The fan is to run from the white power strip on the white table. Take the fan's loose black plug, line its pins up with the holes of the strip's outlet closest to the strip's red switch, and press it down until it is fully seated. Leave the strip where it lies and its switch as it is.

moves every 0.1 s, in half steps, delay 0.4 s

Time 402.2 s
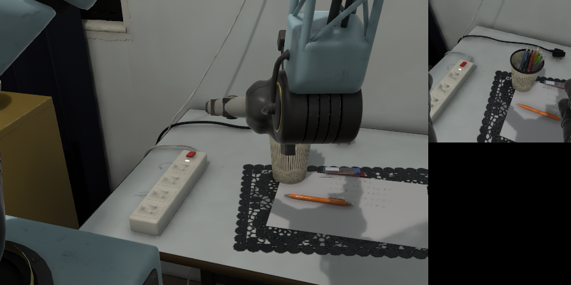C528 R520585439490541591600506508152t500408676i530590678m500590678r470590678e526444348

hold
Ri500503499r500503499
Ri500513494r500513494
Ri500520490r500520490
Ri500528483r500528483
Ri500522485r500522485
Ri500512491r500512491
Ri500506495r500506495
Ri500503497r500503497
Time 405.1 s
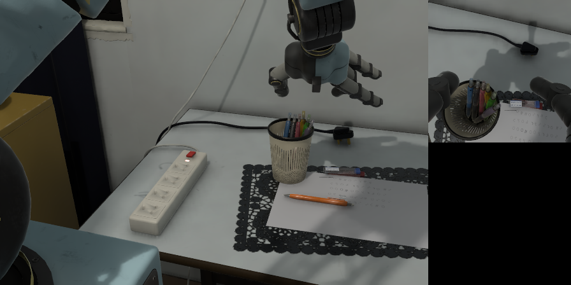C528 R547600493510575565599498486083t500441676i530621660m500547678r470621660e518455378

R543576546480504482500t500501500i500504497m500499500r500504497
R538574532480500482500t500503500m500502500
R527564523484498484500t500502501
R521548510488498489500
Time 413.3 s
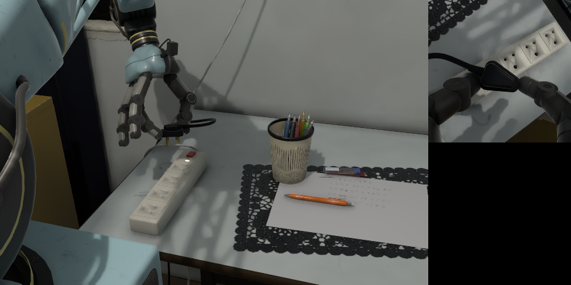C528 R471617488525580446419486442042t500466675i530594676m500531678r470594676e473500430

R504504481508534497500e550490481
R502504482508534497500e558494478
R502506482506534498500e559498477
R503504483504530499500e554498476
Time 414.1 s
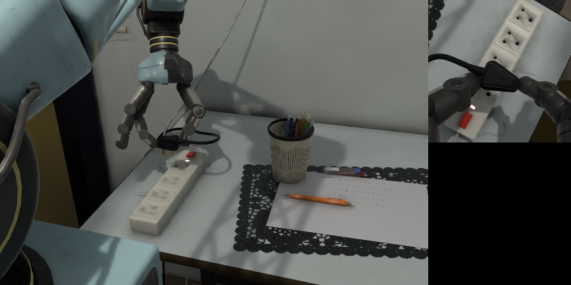C528 R471619481501585448401494488042t500466675i530594676m500531678r470594676e496499423

hold
hold
R502502503
R504504507
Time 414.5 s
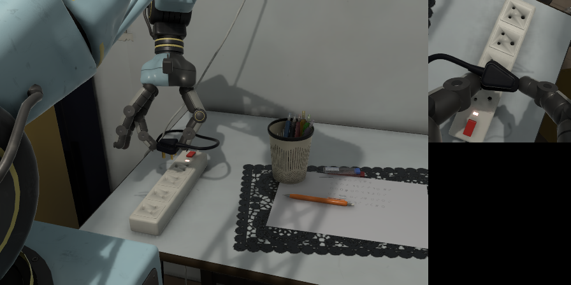C528 R471620479496587450400494498042t500466675i530594676m500531678r470594676e502497420

R508510512500502500500
R511516517502502499500
R513520520502502499500
R515520522502502499500
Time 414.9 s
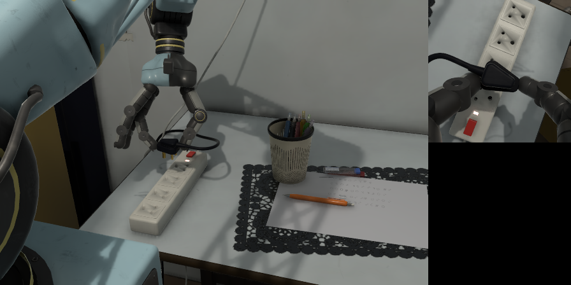C528 R471620480496587450400494498042t500466675i530594676m500531678r470594676e502498420

R513524520502502499500
R511524517
R508520512
R506516506
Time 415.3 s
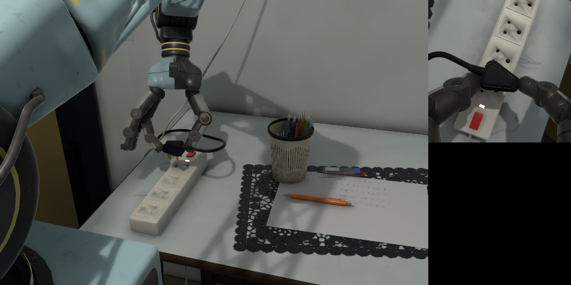C528 R474624484496587451400494499042t500466675i530594676m500531678r470594676e502502421

R504512502
R500510500
R499508498
R500508500
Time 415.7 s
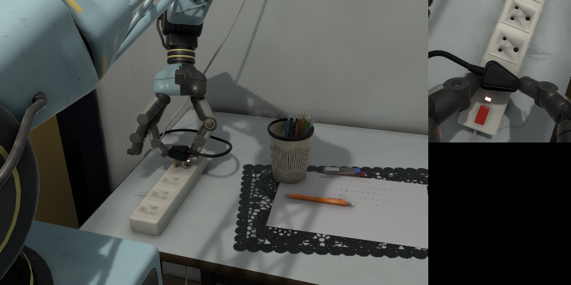C528 R476629487495587451400495500042t500466675i530594676m500531678r470594676e501507424

R500508500
R500508500
R500510500
R500510500
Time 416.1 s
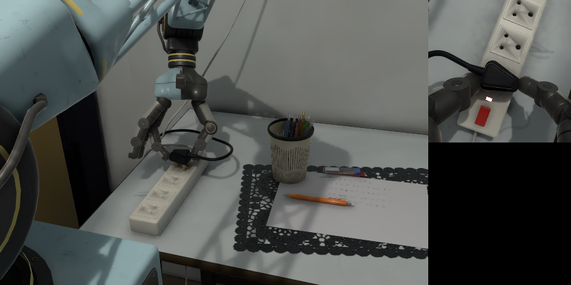C528 R476631487496587451400495500042t500466675i530594676m500531678r470594676e501509424

R500510500
R499512498
hold
hold
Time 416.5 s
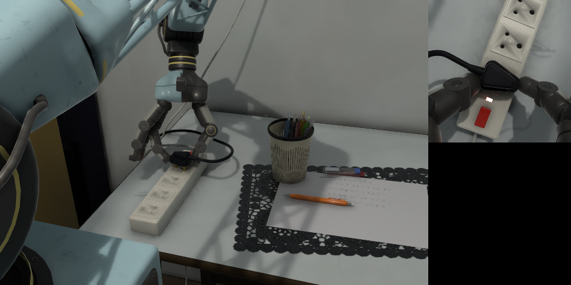C528 R476632487496587451400495500042t500467675i530594676m500531678r470594676e501510424

hold
R499504498t500508498m500486496
R500502500t500501500m500499500
Rt500499500m500501500
hold
R500496500t500499500m500500499
R499488503t500499500i500502499m500501500r500502499
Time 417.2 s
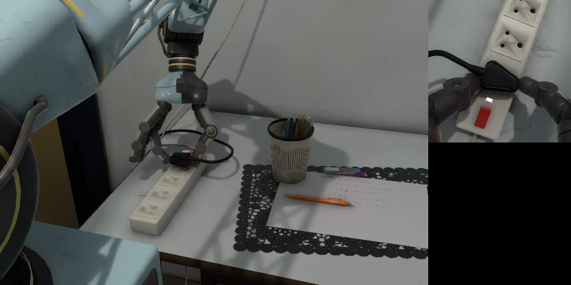C528 R476633487496587451400495500043t500466675i530594676m500532678r470594676e500511425

R499476510t500495500i500506498m500505500r500506498
R499468513t500491500i500517491m500508500r500517491
R492464510t500493500i500520489m500506500r500520489
R486466505i500519488r500519488
R478476496i500514490r500514490
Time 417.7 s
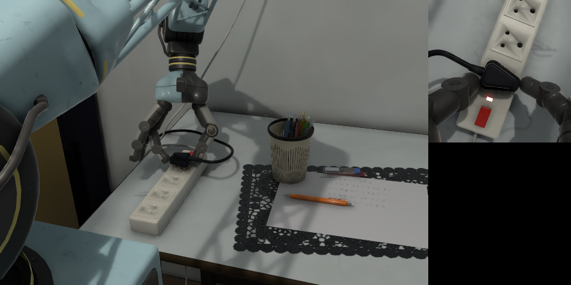C528 R476632487496587452400495500046t500464675i530594676m500534678r470594676e501510424

R469488487i500509493r500509493
R466496482
R468500481
R476500485i500502498r500502498
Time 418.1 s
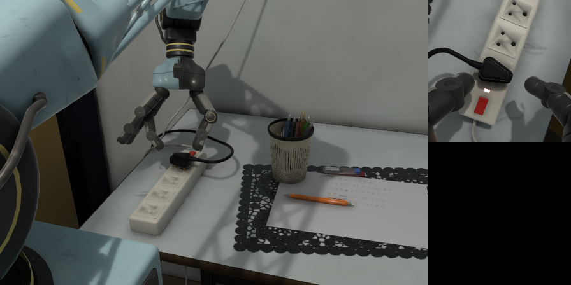C528 R475625489496587452400495500060t500458675i530615665m500541678r470615665e499507424

R486500490
Ri500503497r500503497
R499500498
hold
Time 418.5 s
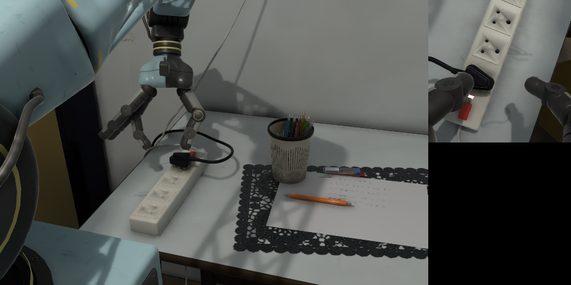C528 R468623486496587452400495500060t500457675i530623659m500541678r470623659e498503424

hold
hold
R501504502
R501506502
R500510500
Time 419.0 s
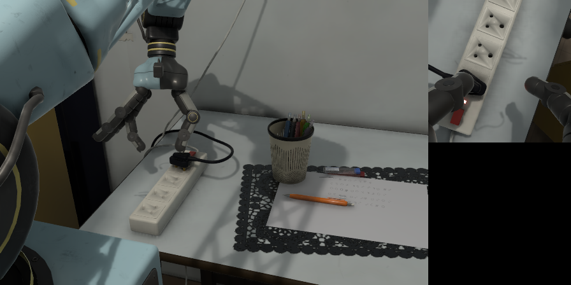C528 R466623485496587452400495500060t500457675i530622659m500541678r470622659e498502423

R500510500
R500512500t500500501
R500518500t500500501
R497520499
R497522499
